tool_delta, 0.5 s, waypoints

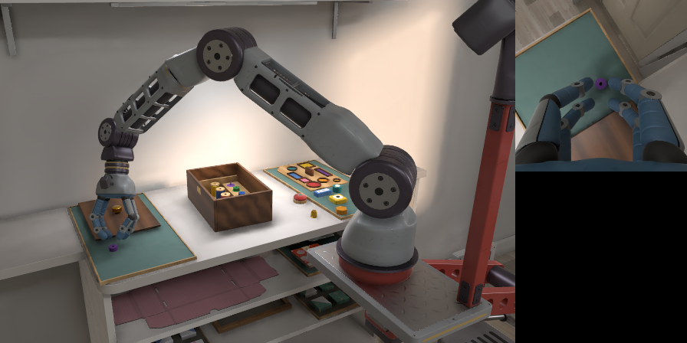R -357 560 1048, -1 90 -44, -100 0 3, 21, tips 19 -18 146, 18 18 146, -18 18 146, -18 -18 147. Base. Camera 601, 0 35 94, 100 0 0

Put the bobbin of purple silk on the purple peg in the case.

R498500503500500500505t500500500i500505500m500485494r500488500
